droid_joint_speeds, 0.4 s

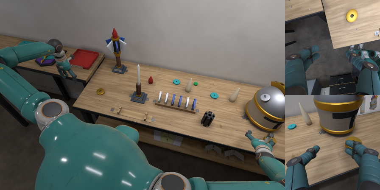R joints 77 79 -110 76 -61 -16 -96, 625 -521 88, 86 2 -51, 1 -100 -2, 67, tips 0 -43 146, 12 42 147, -12 42 147. L joints 94 115 -100 100 -75 72 -89, 333 574 198, 1 0 -100, 0 -100 0, 68, tips 0 43 146, 12 -42 147, -12 -42 147. Torso joints 471. Base. Camera -74 -216 948, 54 34 -77, 53 -85 0

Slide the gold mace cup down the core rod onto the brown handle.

[-0.13, 0.28, 0.33, -0.05, -1.42, 0.25, 1.27, 0.46, 0.000, 0.000, 0.000, 0.000, 0.000, 0.000, 0.000, 0.000, 0.000, 0.00, 0.00, 0.00, 0.00, 0.00, 0.00, 0.00, 0.46, 0.000, 0.000, 0.000, 0.000, 0.000, 0.000, 0.000, 0.000, 0.000, 0.000, 0.000, 0.000, 0.000]
